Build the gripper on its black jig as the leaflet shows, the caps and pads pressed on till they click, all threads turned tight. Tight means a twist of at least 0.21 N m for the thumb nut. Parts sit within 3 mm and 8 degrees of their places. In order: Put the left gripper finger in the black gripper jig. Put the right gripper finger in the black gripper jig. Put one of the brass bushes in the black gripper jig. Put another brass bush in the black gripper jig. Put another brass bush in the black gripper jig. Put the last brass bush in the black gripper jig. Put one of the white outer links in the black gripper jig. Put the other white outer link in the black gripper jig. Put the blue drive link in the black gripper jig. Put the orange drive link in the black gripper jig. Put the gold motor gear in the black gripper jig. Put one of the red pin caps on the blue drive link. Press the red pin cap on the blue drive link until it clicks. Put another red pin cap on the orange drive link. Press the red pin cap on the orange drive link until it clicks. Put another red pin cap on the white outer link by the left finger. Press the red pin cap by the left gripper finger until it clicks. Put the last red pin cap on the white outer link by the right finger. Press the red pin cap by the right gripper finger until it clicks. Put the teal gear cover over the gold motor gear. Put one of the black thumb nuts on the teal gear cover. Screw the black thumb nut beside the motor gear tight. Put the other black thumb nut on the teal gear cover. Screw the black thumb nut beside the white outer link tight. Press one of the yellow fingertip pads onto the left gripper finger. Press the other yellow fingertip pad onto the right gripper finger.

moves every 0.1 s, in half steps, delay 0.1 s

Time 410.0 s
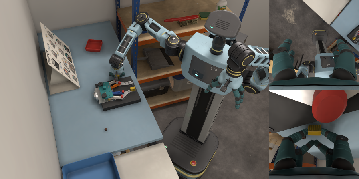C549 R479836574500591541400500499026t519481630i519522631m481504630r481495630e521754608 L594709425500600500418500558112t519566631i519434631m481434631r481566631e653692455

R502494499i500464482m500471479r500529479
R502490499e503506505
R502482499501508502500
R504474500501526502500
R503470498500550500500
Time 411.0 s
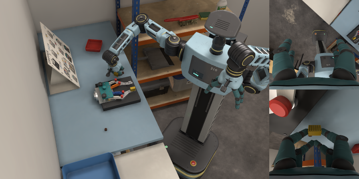C549 R480830573523592533420499559025t519481630i519522631m481504630r481495630e519756606 L594709425500600500418500558112t519566631i519434631m481434631r481566631e653692455

R515480482500608500500
R520478478500608500500e511510508
R524476473500608500500e523512517
R528474468498608501500
R532474464497608499500
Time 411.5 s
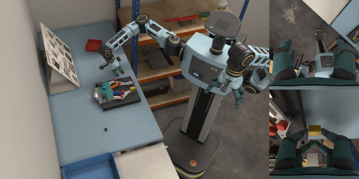C549 R484826567539592508482499598025t519481630i519522631m481504630r481495630e522758608 L594709425500600500418500558112t519566631i519434631m481434631r481566631e653693455

R534472458497608499500
R538472454499608498500e557512532
R544472448499608498500
R549472443499608498500
R553474439497608499500e577508531
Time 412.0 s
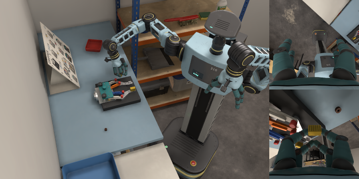C549 R491820557533592479554500584025t519481630i519522631m481504630r481495630e533759615 L594709425500600500418500558112t519566631i519434631m481434631r481566631e653693455

R554476436497602499500e575504527
R552482437497592499500e566506520
R544490448497574499500
R533500461497554499500
R522506474497534499500
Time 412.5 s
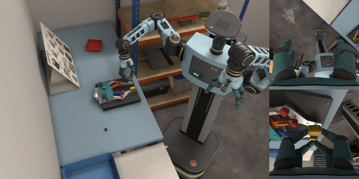C549 R500818546515592463592501539025t519481630i519522631m481504630r481495630e546760619 L595709425500600500418500558112t519566631i519434631m481434631r481566631e653693455

hold
hold
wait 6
R504500500
R504502500
R504504500
